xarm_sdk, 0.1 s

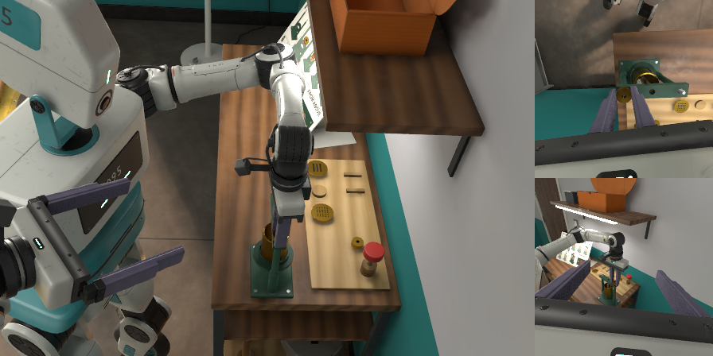R 329 -171 535, 46 85 -27, 87 -49 -7, 128. L 443 118 221, -1 0 -100, -49 87 0, 27. Base. Camera 624 -578 1154, -21 65 -73, 93 37 7
right.set_servo_cartesian([329.3, -170.5, 534.6, -165.6, -74.0, 46.7])
right.set_gripper_position(850)
left.set_servo_cartesian([443.0, 117.6, 220.9, 179.9, -0.4, -150.5])
left.set_gripper_position(180)
base.move(0.0, 0.0, 0.0)

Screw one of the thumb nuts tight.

right.set_servo_cartesian([329.6, -170.1, 534.6, -165.6, -74.0, 46.8])
left.set_servo_cartesian([444.2, 119.5, 220.9, 179.9, -0.4, -163.2])
left.set_gripper_position(1)
base.move(0.1, 0.0, 0.0)
